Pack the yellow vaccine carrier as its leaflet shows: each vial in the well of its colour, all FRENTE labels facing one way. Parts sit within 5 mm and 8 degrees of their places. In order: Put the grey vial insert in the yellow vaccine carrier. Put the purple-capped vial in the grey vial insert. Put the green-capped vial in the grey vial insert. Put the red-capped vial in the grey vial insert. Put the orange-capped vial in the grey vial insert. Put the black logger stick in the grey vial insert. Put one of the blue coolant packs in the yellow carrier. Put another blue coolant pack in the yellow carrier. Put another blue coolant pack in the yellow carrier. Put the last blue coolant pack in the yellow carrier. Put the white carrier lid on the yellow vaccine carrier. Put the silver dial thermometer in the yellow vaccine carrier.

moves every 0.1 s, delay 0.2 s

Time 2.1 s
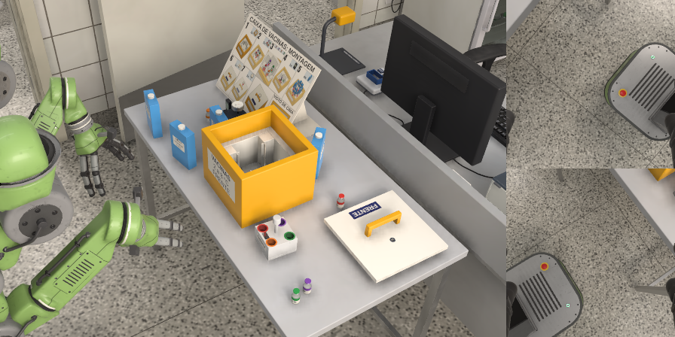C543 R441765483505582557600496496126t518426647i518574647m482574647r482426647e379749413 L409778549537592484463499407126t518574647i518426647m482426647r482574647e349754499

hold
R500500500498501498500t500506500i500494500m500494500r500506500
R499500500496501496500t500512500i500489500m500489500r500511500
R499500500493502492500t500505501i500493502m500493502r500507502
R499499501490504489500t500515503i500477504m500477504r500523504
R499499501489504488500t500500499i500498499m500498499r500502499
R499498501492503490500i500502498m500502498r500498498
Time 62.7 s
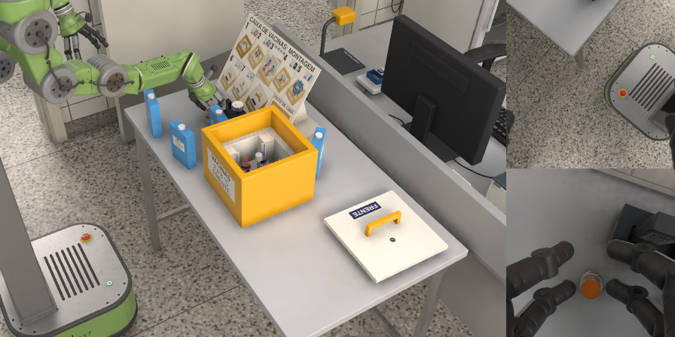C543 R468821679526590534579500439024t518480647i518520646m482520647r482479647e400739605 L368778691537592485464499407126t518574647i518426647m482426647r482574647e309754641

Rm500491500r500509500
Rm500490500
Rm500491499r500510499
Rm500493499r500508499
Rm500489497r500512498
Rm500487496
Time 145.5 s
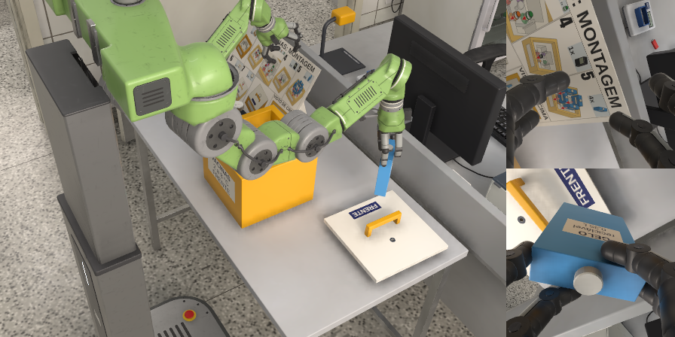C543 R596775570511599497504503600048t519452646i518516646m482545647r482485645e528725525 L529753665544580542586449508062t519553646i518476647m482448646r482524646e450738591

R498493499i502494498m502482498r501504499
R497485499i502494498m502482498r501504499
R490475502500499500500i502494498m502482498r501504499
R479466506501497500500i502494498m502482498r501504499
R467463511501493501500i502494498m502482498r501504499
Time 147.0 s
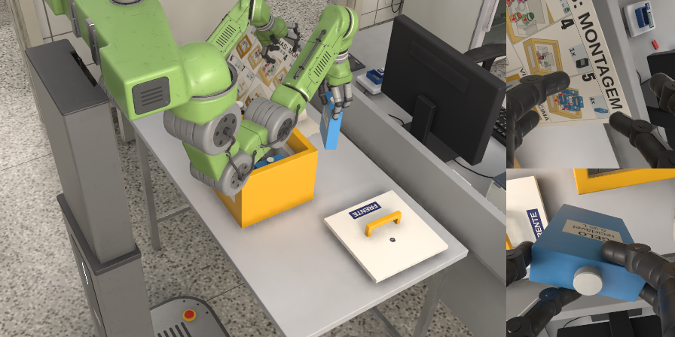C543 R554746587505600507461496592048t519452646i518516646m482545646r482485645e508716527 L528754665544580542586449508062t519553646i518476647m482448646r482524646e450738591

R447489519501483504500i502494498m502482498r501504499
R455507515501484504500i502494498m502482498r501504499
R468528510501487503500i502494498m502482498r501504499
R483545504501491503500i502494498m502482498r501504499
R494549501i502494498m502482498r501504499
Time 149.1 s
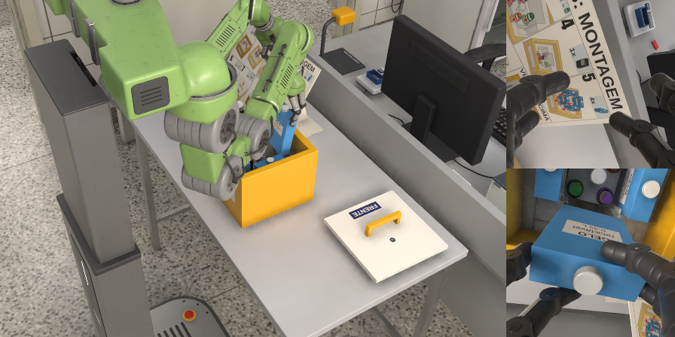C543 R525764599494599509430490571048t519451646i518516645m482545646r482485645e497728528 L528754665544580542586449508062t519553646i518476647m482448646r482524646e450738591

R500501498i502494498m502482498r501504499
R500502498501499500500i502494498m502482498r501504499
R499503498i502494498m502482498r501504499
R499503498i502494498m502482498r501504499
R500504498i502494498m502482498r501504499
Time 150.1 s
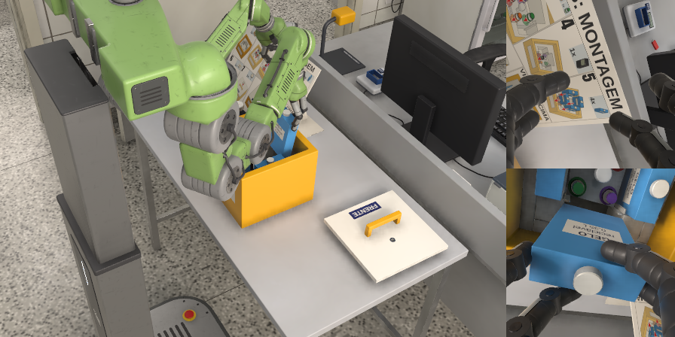C543 R526768599494599510429489570048t519451646i518516645m482545646r482485645e497730527 L528754666544580542586449508062t519553646i518476647m482448646r482524646e450738591

R494508500499500497500i502494498m502482498r501504499
R491512501498500495500i502494498m502482498r501504498
R490514502498500493500i502494498m502482498r501504499
R489518502497500492500i502494498m502482498r501504499
R491520502498500493500i502494498m502482498r501504499
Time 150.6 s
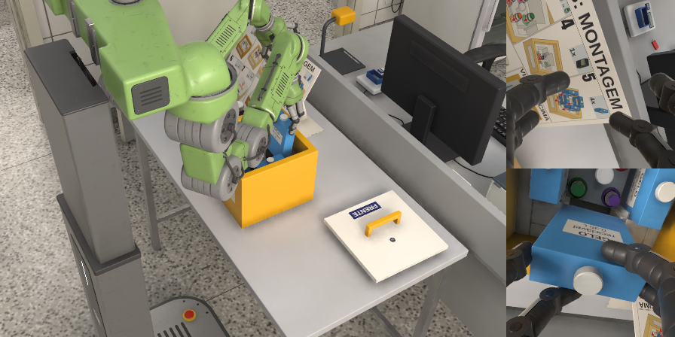C543 R524773600499600508429494570048t519452646i518516645m482545646r482485645e495733527 L528754665544580542586449508062t519553646i518476647m482448646r482524646e450738591

R494523500500500494500i502494498m502482498r501504499
R497524499502500495500i502494498m502482498r501504499
R499524498503500495500i502494498m502482498r501504499
R499521498503500496500i502494498m502482498r501504499
R499518498503500496500i502494498m502482498r502504498
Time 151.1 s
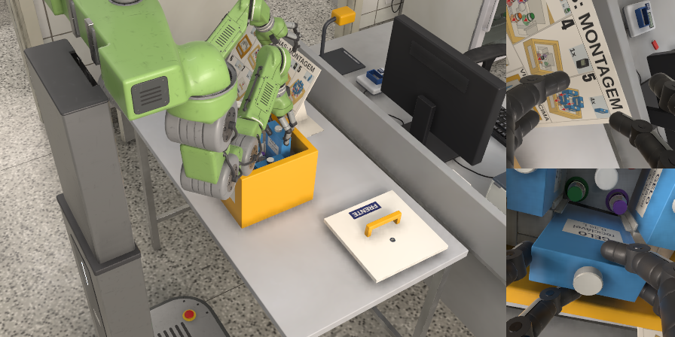C543 R521785601510599506429503570048t519451646i518516645m482545646r482485645e490740526 L528754666544580542586449508062t519553646i518476647m482448646r482524646e450738591

R499514498502500497500i502494498m502482498r502504498
R499511498i502494498m502482498r502505498
R500507499501500499500i502494499m502482498r502505498
R500504499i502494499m502482498r502505498
Ri502494499m502482498r502505498
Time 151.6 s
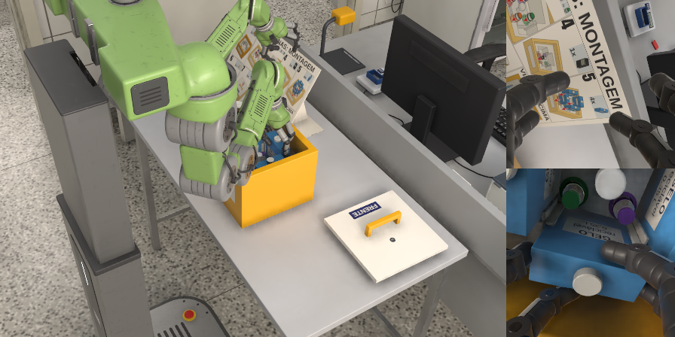C543 R521794601514599509429504570048t519451646i518516645m482545646r482485646e488745522 L528754665544580542586449508062t519553646i518476647m482448646r482524646e450738591

Ri502495499m502482498r502505499
Ri502495499m502482498r502505499
R500500499i502495498m502482498r502505498
Ri502494499m502482498r502505498
Ri502495499m502482498r502505498
Rt500493499i500503499m500506500r500497499
Rt500490499m500507500
hold
Rt500494500i500504500m500505500r500497500
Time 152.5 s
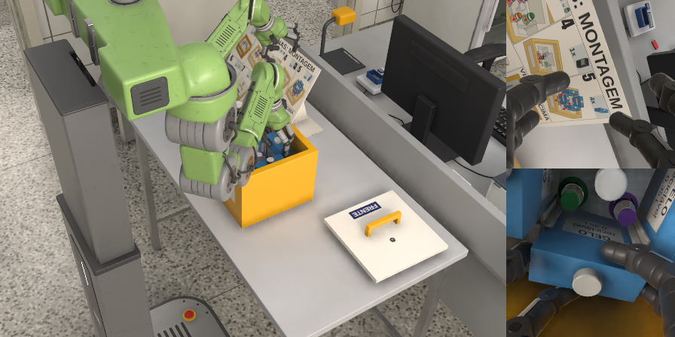C543 R521795601514599509429504570052t519449646i518516644m482547646r482484645e488745522 L528754665544580542586449508062t519553646i518476647m482448646r482524646e450738591

Rt500500501i500505501m500501500r500496501
Rt500502501i500506502m500499500r500495501
Rt500503500i500506501m500498500r500494501
R500500498t500502500i500503501r500495501
Ri500501500r500495501
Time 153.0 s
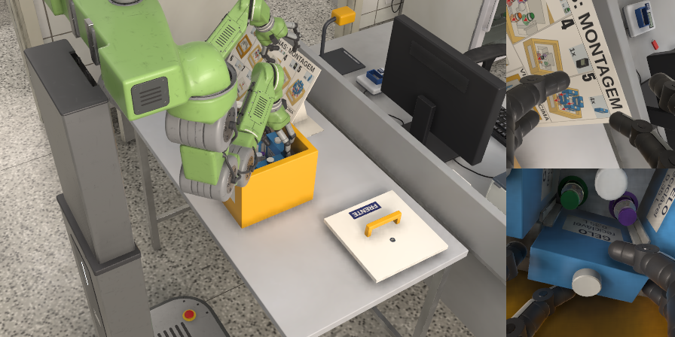C543 R521795601515598509429504570064t519443646i518523645m482552646r482479646e488745522 L528754665544580542586449508062t519553646i518476647m482448646r482524646e450738591

Rt500501500r500499500
Rt500502500
Ri500500501
Rt499502501r500501500
R499498499
R499492498
R500485498
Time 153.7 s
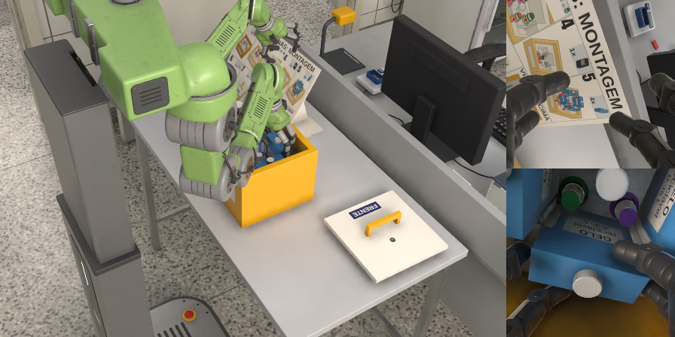C543 R521795601515598509429504570062t519446646i518525646m482551646r482475646e488745522 L528754665544580542586449508062t519553646i518476647m482448646r482524646e450738591

R500482498
R500483498500501500500
hold
R499495499
hold
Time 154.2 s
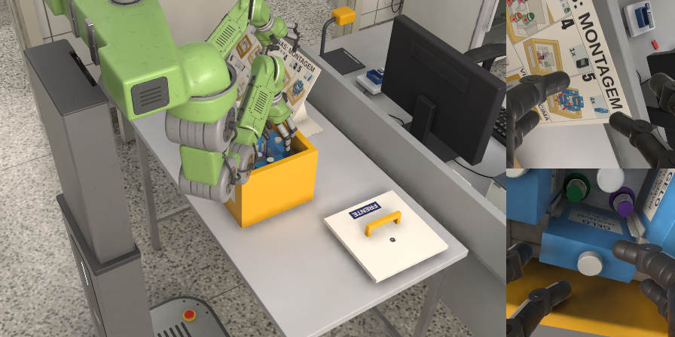C543 R521788600515598510429504571062t518447647i518525646m482551646r482475646e488744522 L528754665544580542586449508062t519553646i518476647m482448646r482524646e450738591

R500499499
R500498498t500507499i500501500m500496500r500499500
R501491498t500513499m500490500
R503482496502500500500t500515500m500487500
R510471490506500499500t500513500m500488500
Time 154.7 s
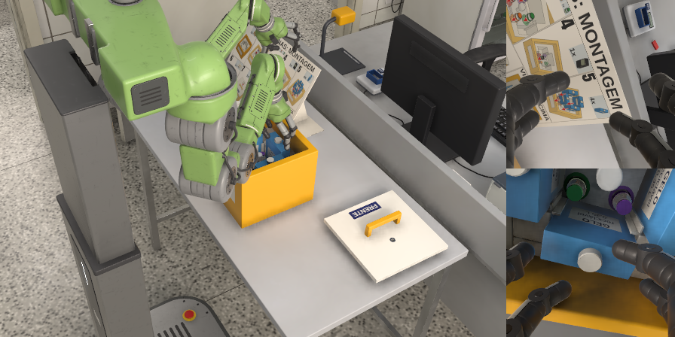C543 R521787600515598509430504571058t518451646i518525646m482549646r482475646e488743523 L528754665544580542586449508062t519553646i518476647m482448646r482524646e450738591

R519466483511501498500t500512500m500488500
R530471474515502497500t500511500m500488500e503515469 Le501499501
R539482467518503495500t500502500i500497500m500497500r500503500
R544493463518505493500t500504499i500491498m500493499r500508498
R545499464517506491500t500503500i500501500m500496500r500499500
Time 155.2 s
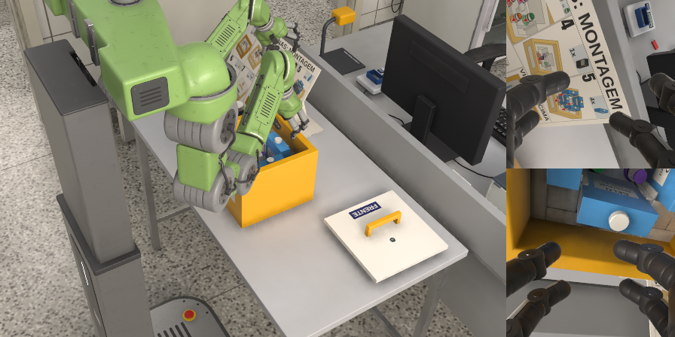C543 R531774593519595526431494572038t518471646i518526646m482530646r482475646e489745515 L528754665544580542586449508062t519553646i518476647m482448646r482524646e450738591

R544504464513506490500i500498499m500495499r500502499
R544507465508506490500t500507499i500494498m500490498r500506498
R544508466502506492500t500500501i500503501m500500501r500497501
R544508466499506494500m500502501
R544508466497507495500t500497501i500507502r500493502
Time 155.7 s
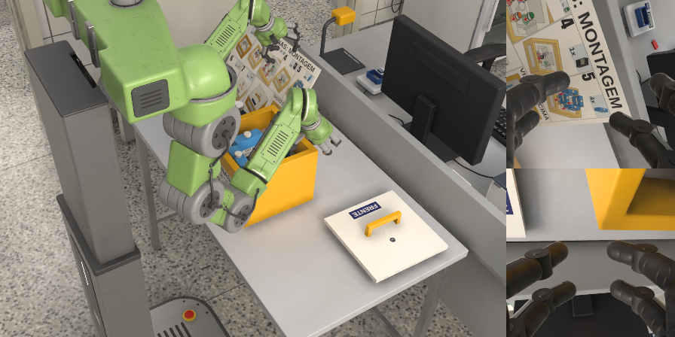C543 R554774575535583543436487576026t518477646i518519645m482522645r482481645e486754496 L528753665544580542586449508062t519553646i518476647m482448646r482524646e450738591

R544511466496507497500
R545513467492507502500
R544516469488506508500
R543522471485506515500
R540528473484506519500
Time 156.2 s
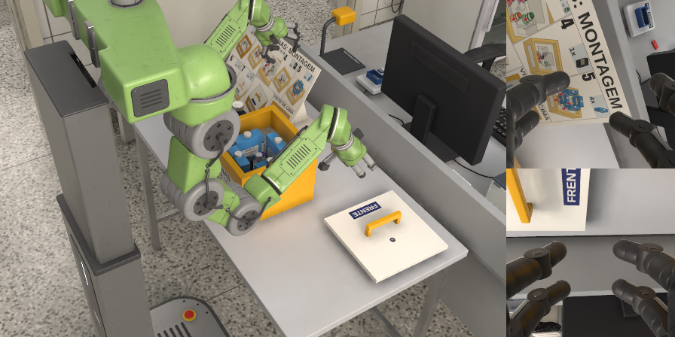C543 R576780558541586532445495583036t518474647i518526647m482526646r482474647e491755495 L528753665544580542586449508062t519553646i518476647m482448646r482524646e450738591

R535535477483505522500
R528541481484503522500
R518544487488502518500
R510542491492501513500
R503534496
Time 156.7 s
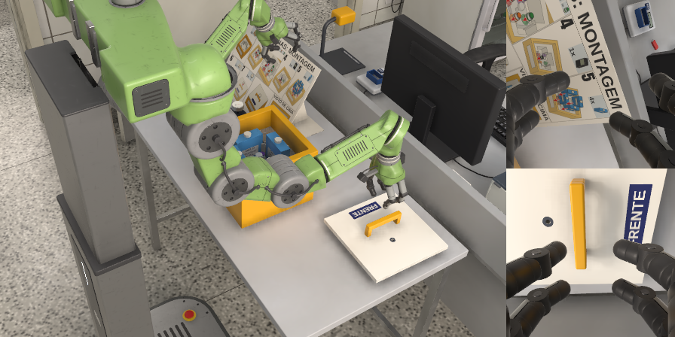C543 R594798545508600505452500587036t518474647i518526647m482526646r482474647e518743505 L528754665544580542586449508062t519553646i518476647m482448646r482524646e450738591

R500522498
R498512499
hold
hold
R499499500500500500500
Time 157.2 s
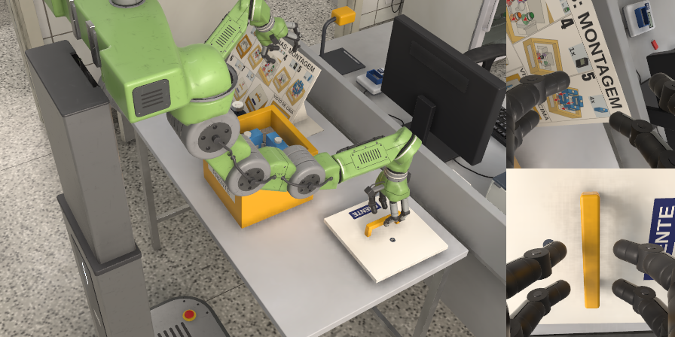C543 R595811544500600500452500588036t518474647i518526647m482526646r482474647e527738509 L528753665544580542586449508062t519553646i518476647m482448646r482524646e450738591

hold
hold
hold
hold
R498499499
R498499500
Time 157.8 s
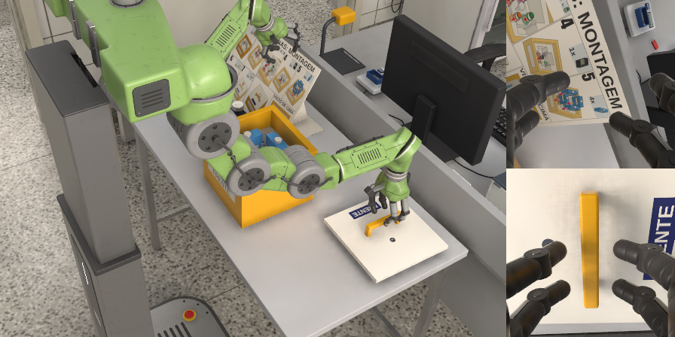C543 R595811544500600500452500588036t518474647i518526647m482526646r482474647e527738509 L528754665544580542586449508062t519553646i518476647m482448646r482524646e450738591

hold
hold
hold
R499505498t500504500i500496500m500497500r500503500
R499510497500501500500t500506500i500495500m500495500r500505500
R499514498t500506500i500495500r500505500
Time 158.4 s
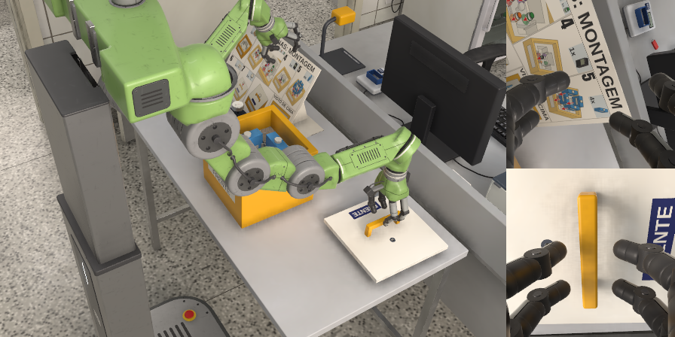C543 R595811544500600500452500588036t518474647i518526647m482526646r482474647e527739509 L528754665544580542586449508062t519553646i518476647m482448646r482524646e450738591

R499513499t500506500i500495500m500495500r500505500
Rt500506500i500495500m500495500r500505500
R499502499t500506500i500495500m500495500r500505500
Rt500506500i500495500m500495500r500505500
Rt500505500i500495500m500495500r500505500
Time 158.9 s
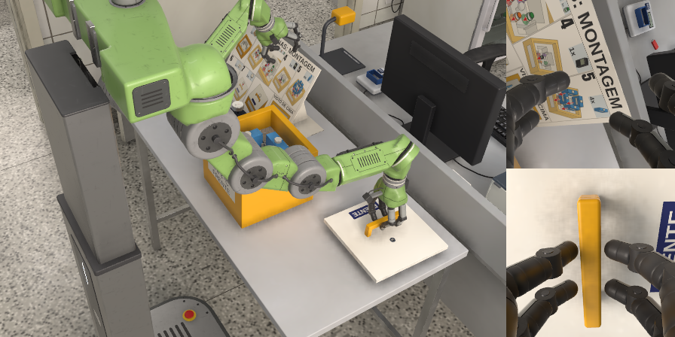C543 R595817544500600500453500588018t518484647i518518647m482519646r482481647e527739509 L528754665544580542586449508062t519553646i518476647m482448646r482524646e450738591

Rt500500499i500494500m500495500r500505500
Rt500503499i500498499m500499500r500503500
Rt500512495i500485493m500486494r500513494
Rt500522490i500473486m500474487r500526486
Rt500527485i500465479m500466479r500534479
Rr500532481
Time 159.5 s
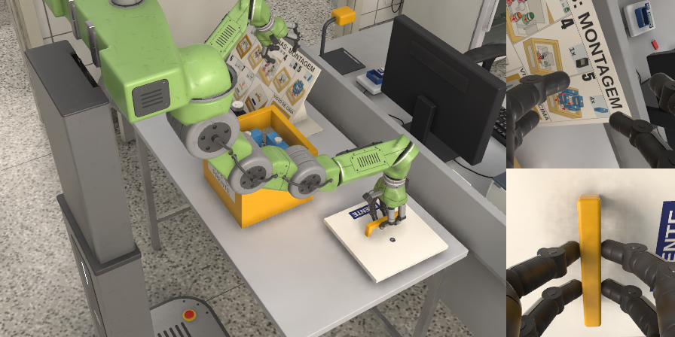C543 R595817544500600500453500588012t518487647i518515647m482515647r482487647e527739509 L528753665544580542586449508062t519553646i518476647m482448646r482524646e450738591

Rt500525486m500467480
Rt500526486i500465479m500466480r500532481
Rt500526485i500464478m500465479r500533480
R499498500
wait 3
R500491499
R499482499
R499468500
